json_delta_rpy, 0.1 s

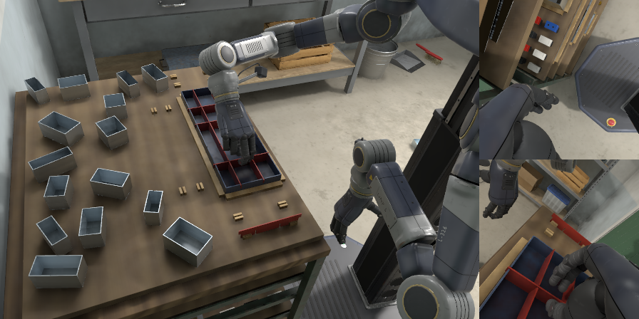R 428 -76 939, -4 13 -99, -20 97 13, 16, tips 14 31 124, 24 62 125, 6 62 125, -10 41 61, -22 40 54. L 140 89 820, -60 23 -76, -75 15 64, 96, tips 15 12 123, 21 -106 124, 4 -106 125, -13 -107 122, -28 -104 102. Base. Camera 598 569 1576, -18 -69 -70, -98 19 6

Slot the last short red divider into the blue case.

{"right": {"position": {"x": -1.0, "y": 13.4, "z": 14.6}, "rotation": {"roll": 0.7, "pitch": -0.1, "yaw": 0.0}, "grip": 0.18, "little": {"little_x": -1.0, "little_y": 0.9, "little_z": 0.0}}}
